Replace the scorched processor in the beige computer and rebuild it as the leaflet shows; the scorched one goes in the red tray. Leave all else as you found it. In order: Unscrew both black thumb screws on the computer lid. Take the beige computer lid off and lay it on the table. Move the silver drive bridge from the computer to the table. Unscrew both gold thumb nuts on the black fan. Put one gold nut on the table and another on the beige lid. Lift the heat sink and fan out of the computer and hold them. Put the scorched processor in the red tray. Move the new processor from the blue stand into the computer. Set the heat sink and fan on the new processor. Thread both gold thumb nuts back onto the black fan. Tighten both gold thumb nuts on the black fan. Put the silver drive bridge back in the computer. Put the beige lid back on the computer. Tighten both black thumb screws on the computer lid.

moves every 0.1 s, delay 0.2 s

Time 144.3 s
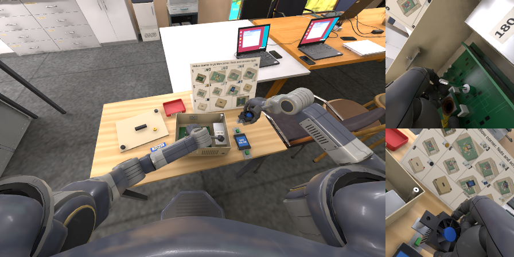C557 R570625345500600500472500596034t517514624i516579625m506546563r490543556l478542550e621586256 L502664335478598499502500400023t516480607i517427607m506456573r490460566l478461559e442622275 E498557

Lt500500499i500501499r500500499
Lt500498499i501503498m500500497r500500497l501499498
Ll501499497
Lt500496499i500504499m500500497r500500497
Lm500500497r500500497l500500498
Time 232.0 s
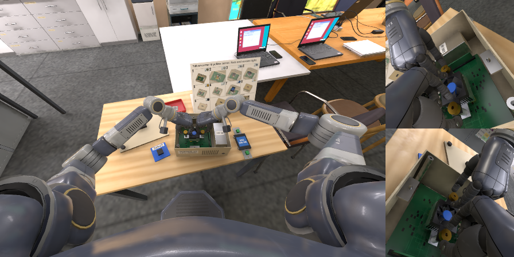C557 R515647336500600500402500522006t514533624i516563625m506544573r491540564l479539558e605579292 L491646335500600500401500484017t515476624i515431626m506457574r490460566l479461560e411607280 E498557

Rt506520493i503481493m500500497
Rt507522491i503480492m500500497r499500497
R500499498500504500500t507523491i503479492m500500497r499500497l500500498
R500500497500516499500m500500497l500500498e502504496
R499499497500525499500e502513492
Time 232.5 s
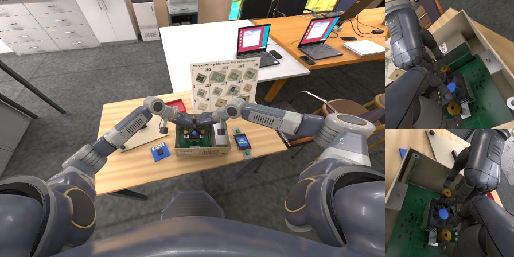C557 R515647336500600500405500532004t512534623i515562625m506544568r490540560l479539554e606578292 L491646335500600500401500484017t515476624i515431626m506457574r490460566l479461560e411607279 E498557

R499499497500517500500t508522492m500500497r500501498l500501499
R499499498500506500500
hold
Rt511522492m500501498r500501499l500501499
Rt508516495i502485495m500501499
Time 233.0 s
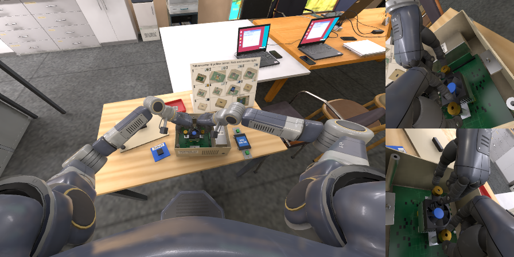C557 R515647336500600500416500555004t510534623i515562625m507544564r490540557l479540552e606581290 L491646335500600500401500484017t515476624i515431626m506457574r490460566l479461560e411607280 E498557

Rt502505499i500496499m500500501l501500500
R499500498t499499500i500501500m500499501r500499500l500499501 L500500499
Rt500498500i500502500
R500499499t501497500i500503500 L500499499500495500500
R500499499t501495500i500504500m500500501r500500501 L499499499500478501500
R500499498501497500500t503494500i500505500m500501504r500500503l500500503 L499500498500461501500
